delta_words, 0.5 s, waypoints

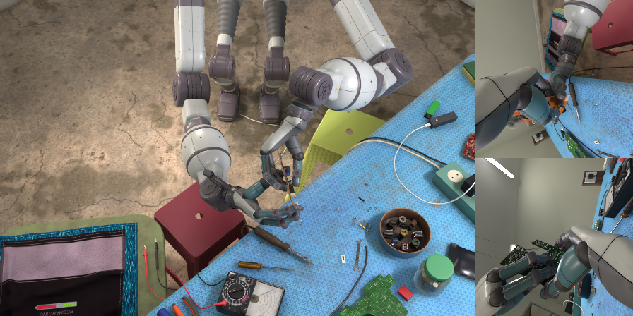R 135 1246 750, 83 -54 17, 15 -8 -99, 99, tips 21 -4 153, 30 120 155, 6 111 155. L 137 1234 771, 29 64 -72, 96 -24 17, 10, tips 21 -43 153, 30 -74 154, 6 -74 154. Camera 1397, 0 83 56, 100 0 0

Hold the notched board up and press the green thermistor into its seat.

R right 0 tipaway 0 close 15t503530501i499474502m501494500 L right 0 tipaway 0 close 10t501495498i500505498m500502499
